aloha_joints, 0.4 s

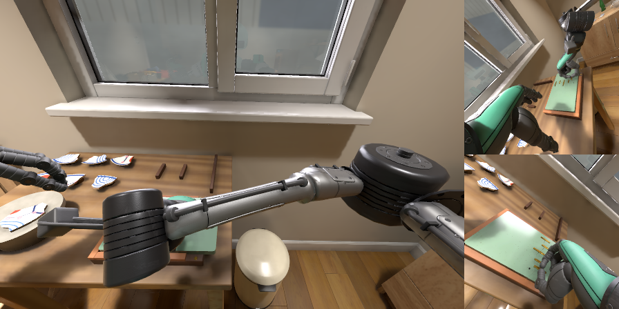R joints 104 13 -87 119 52 -104 109, 427 79 50, 0 6 -100, 99 -12 0, 0, tips 17 37 106, 19 54 108, 7 45 63, -10 43 56, -22 42 51. L joints 14 63 36 120 110 -87 -31, 433 310 168, 13 -22 -97, -52 82 -26, 93, tips 15 8 124, 21 -101 126, 4 -101 126, -13 -102 122, -28 -102 104. Torso joints 121. Base. Camera 228 -9 389, 83 -9 -56, -9 -100 3
[0.247, 1.108, 0.628, 2.091, 1.928, -1.514, -0.532, 0.97, 0.015, 0.008, 0.124, 0.021, -0.101, 0.126, 0.004, -0.101, 0.126, -0.013, -0.102, 0.122, -0.028, -0.102, 0.104, 1.816, 0.222, -1.520, 2.085, 0.915, -1.819, 1.900, 0.00, 0.017, 0.037, 0.106, 0.019, 0.054, 0.108, 0.007, 0.045, 0.063, -0.010, 0.043, 0.056, -0.022, 0.042, 0.051, 0.121, 0.000, 0.000, 0.000]

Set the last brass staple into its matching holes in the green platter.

[0.245, 1.106, 0.628, 2.092, 1.927, -1.514, -0.533, 0.97, 0.015, 0.007, 0.124, 0.021, -0.101, 0.126, 0.004, -0.101, 0.126, -0.013, -0.101, 0.121, -0.028, -0.102, 0.104, 1.868, 0.217, -1.584, 2.080, 0.954, -1.768, 1.938, 0.00, 0.018, 0.042, 0.104, 0.020, 0.050, 0.106, 0.007, 0.045, 0.063, -0.010, 0.042, 0.057, -0.021, 0.042, 0.051, 0.121, 0.000, 0.000, 0.000]
